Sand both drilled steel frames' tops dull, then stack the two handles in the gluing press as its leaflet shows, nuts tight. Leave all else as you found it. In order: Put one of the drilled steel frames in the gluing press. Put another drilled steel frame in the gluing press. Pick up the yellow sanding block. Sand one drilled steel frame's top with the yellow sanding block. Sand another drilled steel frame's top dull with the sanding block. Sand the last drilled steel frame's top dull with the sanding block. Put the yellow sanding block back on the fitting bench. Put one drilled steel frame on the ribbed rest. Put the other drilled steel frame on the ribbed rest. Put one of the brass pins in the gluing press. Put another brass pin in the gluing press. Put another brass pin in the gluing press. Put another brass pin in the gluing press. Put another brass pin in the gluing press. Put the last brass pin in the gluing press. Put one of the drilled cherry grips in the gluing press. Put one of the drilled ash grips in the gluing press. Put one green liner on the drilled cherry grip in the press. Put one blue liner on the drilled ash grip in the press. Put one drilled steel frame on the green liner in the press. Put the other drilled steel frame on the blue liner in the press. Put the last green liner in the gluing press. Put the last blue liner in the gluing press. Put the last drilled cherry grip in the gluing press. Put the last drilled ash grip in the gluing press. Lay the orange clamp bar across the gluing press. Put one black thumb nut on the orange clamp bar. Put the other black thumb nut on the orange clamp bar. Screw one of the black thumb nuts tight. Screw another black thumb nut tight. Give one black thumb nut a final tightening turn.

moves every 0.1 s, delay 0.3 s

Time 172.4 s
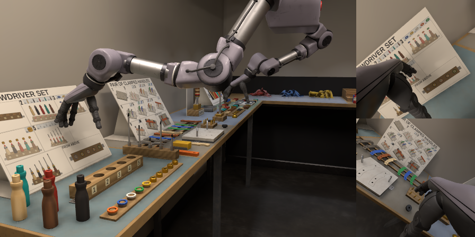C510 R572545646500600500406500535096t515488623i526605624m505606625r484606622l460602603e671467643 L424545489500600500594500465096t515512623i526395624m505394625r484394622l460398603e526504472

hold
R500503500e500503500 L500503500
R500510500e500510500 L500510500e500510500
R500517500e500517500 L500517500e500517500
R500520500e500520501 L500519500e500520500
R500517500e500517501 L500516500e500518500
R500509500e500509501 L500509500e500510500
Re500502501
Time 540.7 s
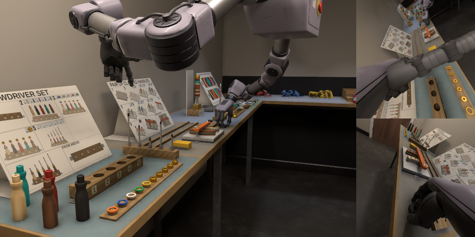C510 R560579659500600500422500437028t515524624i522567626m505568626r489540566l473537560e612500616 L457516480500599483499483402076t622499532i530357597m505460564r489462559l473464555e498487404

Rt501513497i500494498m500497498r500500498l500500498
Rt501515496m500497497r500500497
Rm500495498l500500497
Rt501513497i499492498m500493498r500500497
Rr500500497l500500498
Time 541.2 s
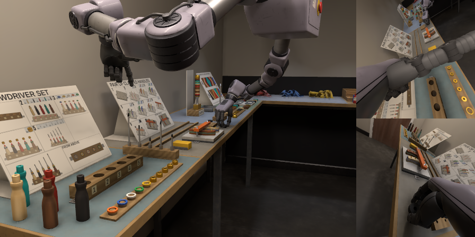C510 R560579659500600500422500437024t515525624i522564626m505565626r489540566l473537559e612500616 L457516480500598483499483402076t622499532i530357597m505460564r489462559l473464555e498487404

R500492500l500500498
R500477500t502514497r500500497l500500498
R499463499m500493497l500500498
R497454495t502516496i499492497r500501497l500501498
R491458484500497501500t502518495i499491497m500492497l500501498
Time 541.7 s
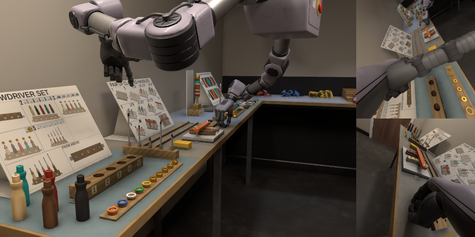C510 R560579659500600500422500437023t515526624i522563626m505565626r489540561l473537556e613500616 L457516480500598483499483402076t622499532i530357597m505460564r489462559l473464555e498487404

R483470470500492501500i499490497m500492497r500501498l500501498
R476485458499488500500r500501499
R472495454499487500500r500501499l500501499
R472499454499488500500
R472500453499489500500
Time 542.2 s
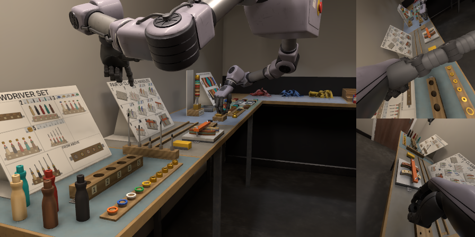C510 R557559653500600501425501434022t515526624i522563625m505564625r488541557l473538552e625496617 L457516480500599483499483401076t622499532i530357597m505460564r489462559l473464555e498487404

R472500453499489500500r500501499l500501499
R473500455499488500500
R472500455499488500500
R471500453499488500500
R472500454499489500500
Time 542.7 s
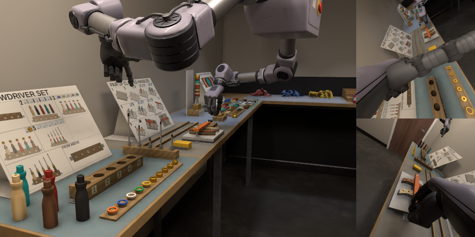C510 R543558629500600501441501419022t515526624i522563626m505564625r488543556l472539551e620505609 L457516480500598483499483402076t622499532i530357597m505460564r489462559l473464555e498487404

R472499454500489501500
R473500455500488501500
R474501455499488500500
R478504464499491499500
R486510477500495500500
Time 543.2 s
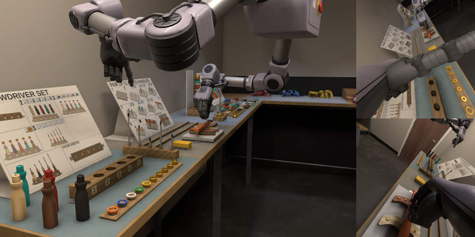C510 R529558605500600500459500409022t515526624i522563626m505564625r488543555l472540551e606516596 L457516480500598483499483402076t622499532i530357597m505460564r489462559l473464555e498487404

R494512489500497500500
R498507496
hold
hold
hold
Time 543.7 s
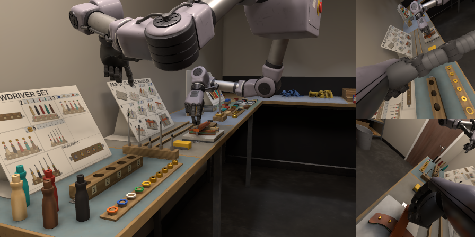C510 R520562589500600500473500404022t515526624i522563626m505564625r488543555l472540551e595521584 L457516480500598483499483402076t622499532i530357597m505460564r489462559l473464555e498487404

R502501501
R502503501
R502504501
R500504500
R500504500
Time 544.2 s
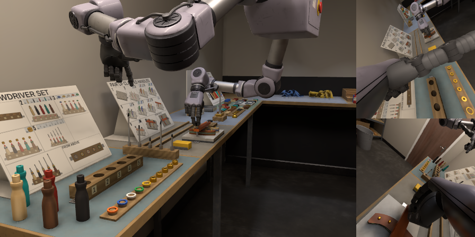C510 R520562589500600500473500404022t515526624i522563626m505564625r488543555l472540551e594521584 L457516480500599483499483402076t622499532i530357597m505460564r489462559l473464555e498487404

R500504500
hold
hold
hold
R500502500
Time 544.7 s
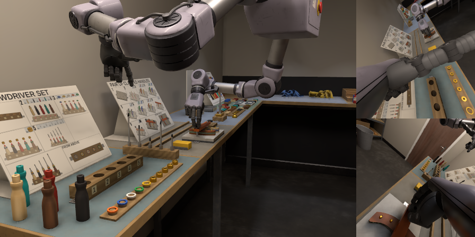C510 R520564589500600500473500404022t515526624i522563626m505564625r488543555l472540551e595521583 L457516480500598483499483402076t622499532i530357597m505460564r489462559l473464555e498487404

R500504500
hold
R501501501500503500500
R501501500500520500500
R500501500500538500500
R500501500500547500500
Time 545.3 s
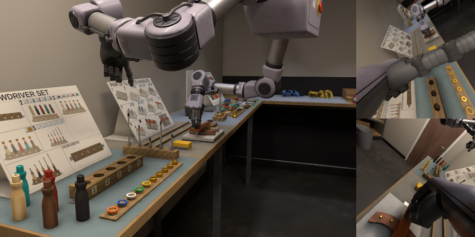C510 R520565589500600500473500404022t515526624i522563626m505564625r488543555l472540551e595521583 L457516480500598483499483402076t622499532i530357597m505460564r489462559l473464555e498487404

R500501500500549500500
R500501500500550500500
R500501500501549501500
R499501501501550501500
R500501501500547501500
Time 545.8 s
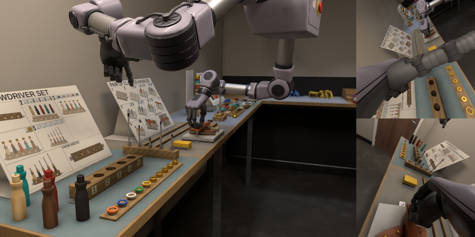C510 R520565588501600500423500436022t515527624i522563626m505565625r488543555l472540551e610522580 L457516480500599483499483401076t622499532i530357597m505460564r489462559l473464555e498487404

R500500501500530501500
hold
R500501501501502500500
hold
hold
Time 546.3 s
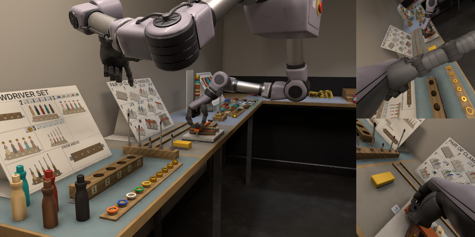C510 R519565588500600500400500508022t515527624i522563626m505565625r488543555l472540551e621523569 L457516480500598483499483402076t622499532i530357597m505460564r489462559l473464555e498487404

Rt501513497i499493498m500494498
Rt500505499i500497499m500498499
Rt500499500i500501500m500501500
hold
Rt500499500i500501500m500501500
Rm500501500
Rt500497500i500503500m500503500
Rt500493500i501508500m500507500r500499503l500499502
Rt500492500i501512499m500508500r500497506l500499504
Rt500495500i501508500r500498507l500499505
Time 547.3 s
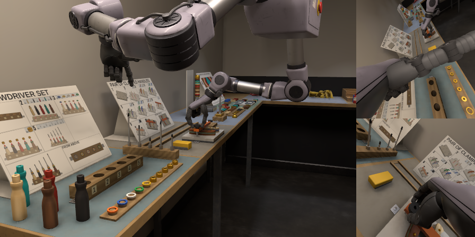C510 R519565589500600500401500510027t515524624i522566626m505567626r488543555l472540551e621523569 L457516480500598483499483402076t622499532i530357597m505460564r489462559l473464555e498487404

Rt500499500i500503500r500498506l500499505
Rt500501500i500499500r500499505l500499504
R501497500l500499503
R503485501r500500502l500499502
R508474505500499499500
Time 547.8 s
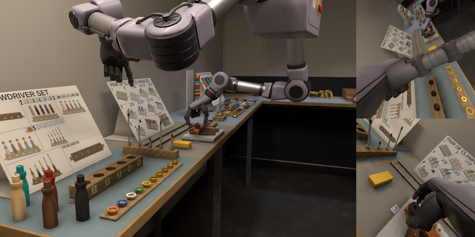C510 R519565589500600500401500510044t515517624i523577626m505575626r489541562l473539556e621523569 L457516480500598483499483402076t622499532i530357597m505460564r489462559l473464555e498487404

R521476515500494499500l500500501
R535487525500488500500
R545495531499485500500
R546498532499485500500
R545499531500485500500
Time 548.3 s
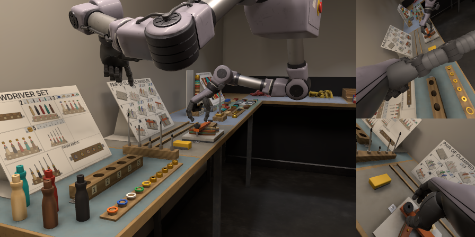C510 R523558591500600501400500507042t515518624i523575625m505575626r489540566l473537559e625521576 L457516480500599483499483402076t622499532i530357597m505460564r489462559l473464555e498487404

R546500531500485500500
R546500531500485500500
R544500531500486500500
R536500526500489500500
R527500519500492500500
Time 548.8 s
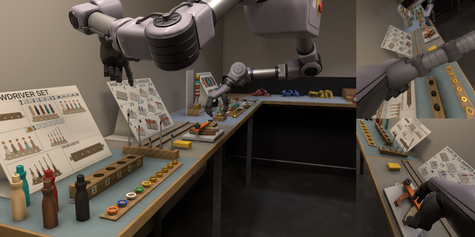C510 R546556607500600500402500480042t515518624i523575625m505575626r489540566l473538560e647496603 L457516480500599483499483401076t622499532i530357597m505460564r489462559l473464555e498487404

R514501510
R505501504
hold
hold
B500500501
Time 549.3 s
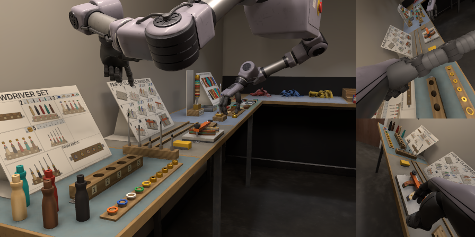C510 R562555619500600500407500463042t515518624i523575625m505575626r489540566l473538560e654476614 L457516480500599483499483401076t622499532i530357597m505460564r489462559l473464555e498487404

B505494509
B514484525
B525472543
B534464556
B540458565
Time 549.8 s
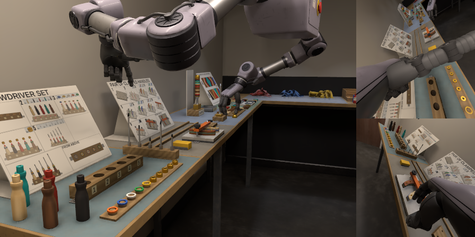C510 R560556620500600500408500462042t515518624i523575625m505575626r489540566l473538560e653476616 L457516479501598483501483402076t622499532i530357597m505460564r489462559l473464555e499487404

B542457567
B540458565
B535464557
B525473543
B515484525
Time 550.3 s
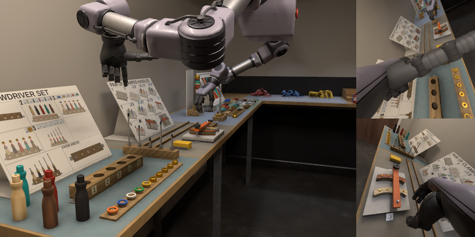C510 R528555639500600500418500443042t515518624i523575625m505575626r489540566l473538560e623476651 L457516479504599484522483404076t622499532i530357597m505460564r489462559l473464555e513487413

hold
hold
hold
hold
hold
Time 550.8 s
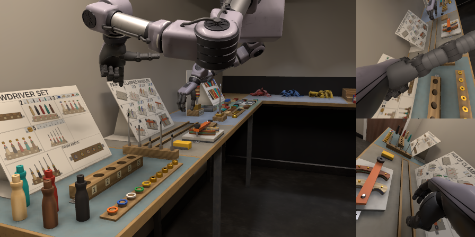C510 R510555645500600500424500435042t515518624i523575625m505575626r489540566l473538560e598476671 L457516479506599484532483407076t622499532i530357597m505460564r489462559l473464555e521487421

hold
R504500505500495500500
R508500511500490500500
R512500518500486500500
R515500522500483500500
R516500524500481500500
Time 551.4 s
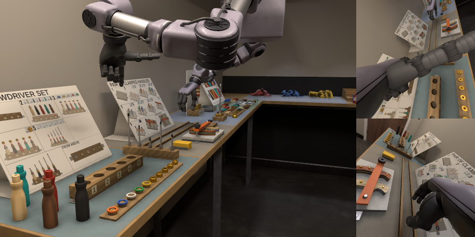C510 R511555645500600500426500433042t515518624i523575625m505575626r489540566l473538560e599475671 L457516479506598484532483407076t622499532i530357597m505460564r489462559l473464555e521487421

R516500524500480500500
R516500523500480500500
R516500523501480499500
R517501523501480499500
R516501524500480500500
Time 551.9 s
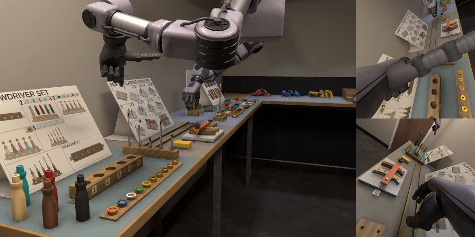C510 R518555656499600500449499414042t515518624i523575625m505575626r489540566l473538560e597471674 L457516479506599484532483407076t622499532i530357597m505460564r489462559l473464555e521487421

R516500524500480500500
R516500523501480499500
R516500523501480499500
R517501523500480499500
R517500523500480499500
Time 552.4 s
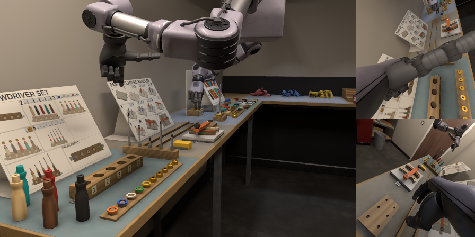C510 R526555669499600499483499401042t515518624i523575625m505575626r489540566l473538560e594473674 L457516479506599484532483407076t622499532i530357597m505460564r489462559l473464555e521487421

R516500523501481499500
R516500524501480499500
R516501524501480499500
R516501523501480500500
R516502523501480500500
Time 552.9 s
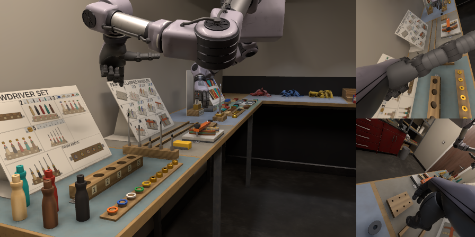C510 R534555681499600499518499402042t515518624i523575625m505575626r489540566l473538560e590476674 L457516479506599484532483407076t622499532i530357597m505460564r489462559l473464555e521487421

R513508520501483499500
R510515515501487499500
R506525509501492499500
R503531505
R500534501
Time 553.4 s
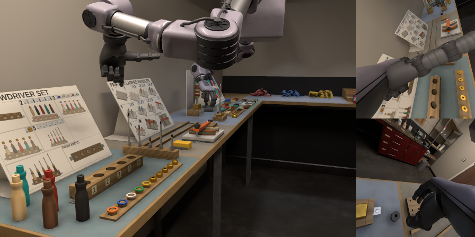C510 R542556693499600499550500414042t515518624i523575625m505575626r489540566l473538560e586478674 L457516479506599484532483407076t622499532i530357597m505460564r489462559l473464555e521487421

R499530500
R499519500
hold
hold
hold
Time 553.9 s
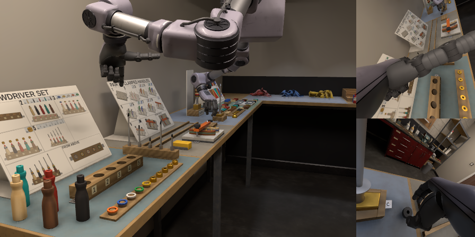C510 R544571695500600499556499417042t515518624i523575625m505575626r489540566l473538560e579489669 L457516479506598484532483407076t622499532i530357597m505460564r489462559l473464555e521487421

R500509499
R500517498
R500518498
R500513500
R500507501
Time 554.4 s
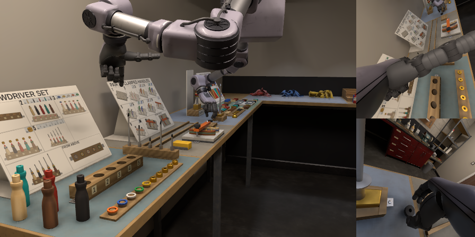C510 R544573695500600500556500417042t515518624i523575625m505575626r489540566l473538560e577490668 L457516479506599484532483407076t622499532i530357597m505460564r489462559l473464555e521487421

hold
hold
hold
R500500500t500504500i500497500m500496500
Rt500505500i500495500m500494500
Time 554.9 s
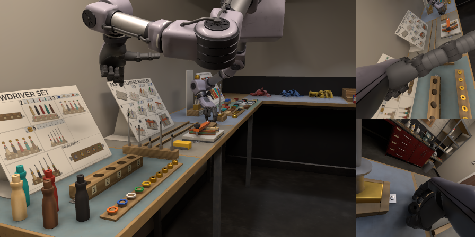C510 R543579695500600500556500417042t515518624i523575625m505575626r489540566l473538560e574493666 L457516479506598484532483407076t622499532i530357597m505460564r489462559l473464555e521487421

Rt500505500
Rt500504500i500495500m500494500
Rt500504500i500495500m500494500
Rt500504500i500495500m500494500
Rt500504500i500495500m500494500
Rt500499500i500495500m500499499
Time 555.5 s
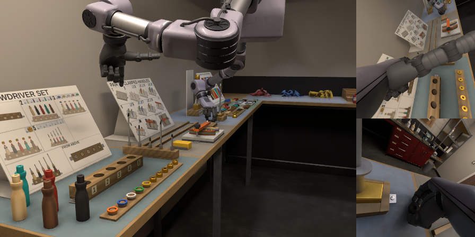C510 R544579695500600500556500417031t515523624i523570625m505569626r489540566l473538560e574493666 L457516479506598484532483407076t622499532i530357597m505460564r489462559l473464555e521487421

Ri500497500m500500499
Rt500509498i500498499m500495498r500500499l500500499
Rt501517496i500496498m500492497r500500497l500500497
Rm500493498
Rt501514497i500495499r500500497
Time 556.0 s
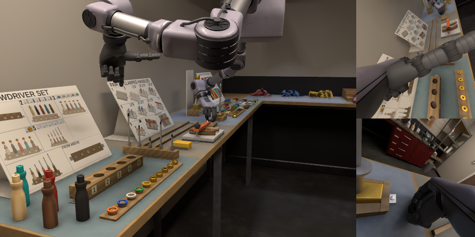C510 R544579695500600500556500417026t515523625i522564626m505565626r489540566l473538560e574493666 L457516479506598484532483407076t622499532i530357597m505460564r489462559l473464555e521487421

Rt501513497m500492497r500500497l500500498
R500491500l500500498
R500475500r500500497l500500498
R497462496r500501497l500500498
R490457486t501514496i499493498m500491497l500501498
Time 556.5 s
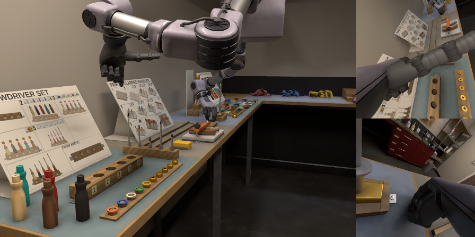C510 R544579695500600500556500417023t515526624i522565625m505564626r489540562l473538556e574493666 L457516479506599484532483407076t622499532i530357597m505460564r489462559l473464555e521487421

R481463472t501516496r500501498l500501498
R474474461t502518495i499492497m500490496r500501498l500501498
R471483455
R469486452r500501499l500501499
R471488457m500490496r500501499l500501499
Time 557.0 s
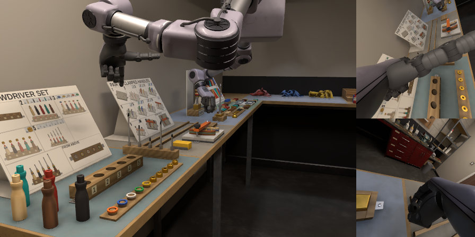C510 R540562689500600501556500417023t515526624i522565625m505564626r488541558l473538553e583485671 L457516479506599484532483407076t622499532i530357597m505460564r489462559l473464555e521487421

R476491466
R485494478
R493497490t501513497i500495499m500492497
Rl500501500
hold
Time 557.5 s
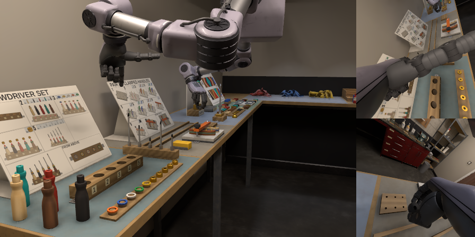C510 R526555667500600501556500417023t515526624i522564625m505564626r488543556l472540551e581490667 L457516479506598484532483407076t622499532i530357597m505460564r489462559l473464555e521487421

hold
B498503495
B493511483
B486522465
B479532449
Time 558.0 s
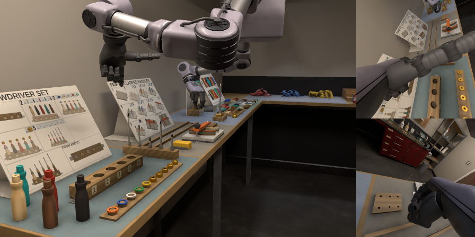C510 R524555665500600500556500417023t515526624i522565625m505564626r488543556l472541551e581492666 L457516479506598484532483407076t622499532i530357597m505460564r489462559l473464555e521487421

B475538438
B473543432
B474542433
B477537441
B481528453
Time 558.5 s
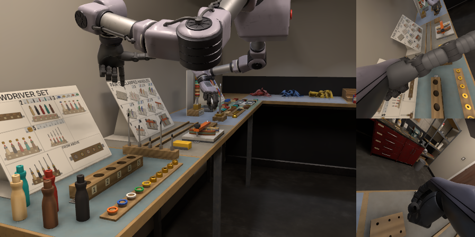C510 R546554656500600500545500410023t515526624i522565625m505564626r488543556l472541551e602492650 L455516482504598483519483403076t622499532i530357597m505460564r489462559l473464555e510487416

B487519469
B495507487
hold
hold
hold
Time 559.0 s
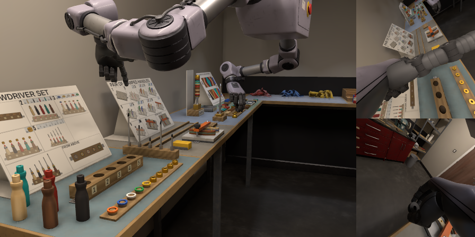C510 R576555639500600500527500404023t515526624i522565625m505564626r488543556l472541551e629492622 L452516485501598482500482402076t622499532i530357597m505460564r489462559l473464555e494487410

hold
hold
R487500496500505500500
R473500492500510500500
R460500489500514500500
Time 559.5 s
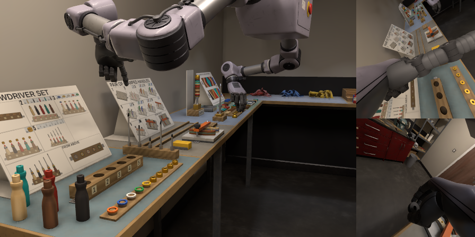C510 R576555639500600500526500403023t515526624i522565625m505564626r488543556l472541551e630492622 L452516485500598483500483402076t622499532i530357597m505460564r489462559l473464555e494487410

R455500487500517500500
R452500486500518500500
R452500486500518500500
R451500486500518501500t500513497
R454500487500517501500t500514496m500491496
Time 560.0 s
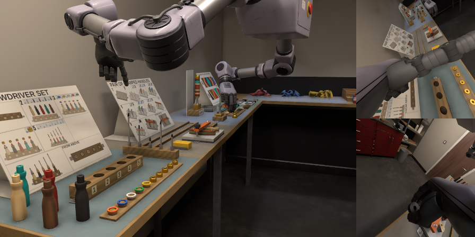C510 R561555635501600500508500400023t515526624i522565625m505564626r488543556l472541551e621499619 L452516485500598483500483402076t622499532i530357597m505460564r489462559l473464555e493487410

R462504489500514501500t500516496i500493498m500490496
R472509492501511500500t501518495m500489495
R485516495
R495519498500502501500
R500514500
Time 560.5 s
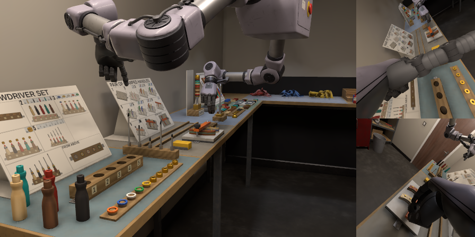C510 R538555627500600500478500402023t515526624i522564625m505564625r488543556l472541551e607508614 L452516485500598483500483402076t622499532i530357597m505460564r489462559l473464555e493487410

hold
hold
R500500500
hold
R500503500
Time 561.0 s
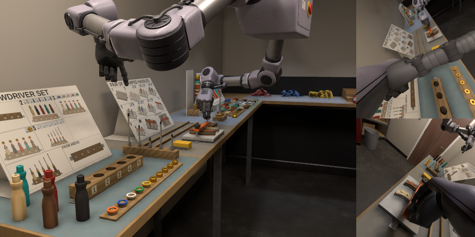C510 R534562626500600500473500404023t515526624i522564625m505564625r488543556l472541551e603510611 L452516485500598483500483402076t622499532i530357597m505460564r489462559l473464555e493487410

R500505500
R500506500
R500505501
hold
R500501500
hold
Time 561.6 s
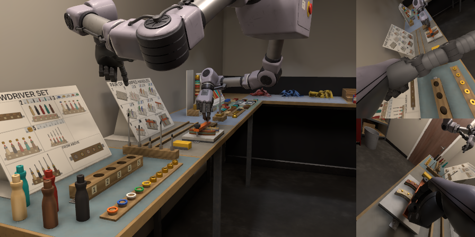C510 R534563626500600500473500404023t515526624i522564625m505564625r488543556l472541551e603511610 L452516485500598483500483402076t622499532i530357597m505460564r489462559l473464555e494487410

hold
hold
hold
R500501501
hold
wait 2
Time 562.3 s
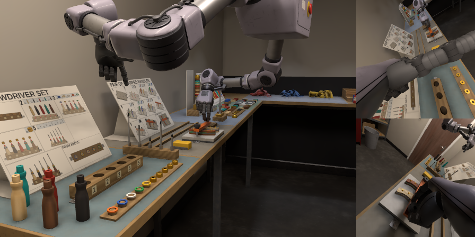C510 R534564626500600500473500404023t515526624i522564625m505564625r488543556l472541551e603511610 L452516485500598483500483402076t622499532i530357597m505460564r489462559l473464555e493487410

R500502500
R500503500
R500503500
R500501501500503500500
R500500501500520500500
R500500500500537500500
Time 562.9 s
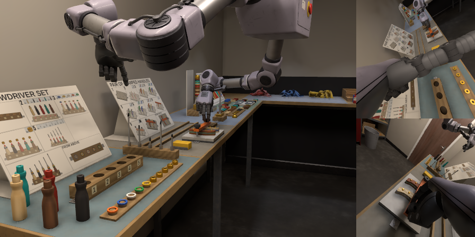C510 R534565626500600500473500404023t515526624i522564625m505564625r488543556l472541551e603511610 L452516485500598483500483402076t622499532i530357597m505460564r489462559l473464555e493487410

R500500500500546500500
R500500500500549500500
R500500500500550500500
R500500500500550501500
R500500500500548501500t503517495
